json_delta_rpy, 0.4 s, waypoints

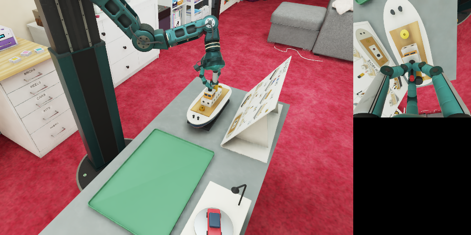R 424 336 955, 1 4 -100, -86 51 1, 0, tips 0 -9 152, 7 4 151, -7 4 152. Base. Camera 963 -355 1516, -56 51 -66, 67 74 1

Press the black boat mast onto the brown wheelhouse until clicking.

{"arm": {"position": {"x": -0.1, "y": 0.0, "z": -16.3}, "rotation": {"roll": -0.3, "pitch": 0.4, "yaw": 0.0}, "grip": 0.02, "thumb": {"thumb_x": 0.0, "thumb_y": 13.8, "thumb_z": -7.7}, "index": {"index_x": -18.0, "index_y": -10.0, "index_z": -12.0}, "middle": {"middle_x": 17.4, "middle_y": -10.7, "middle_z": -12.2}}}
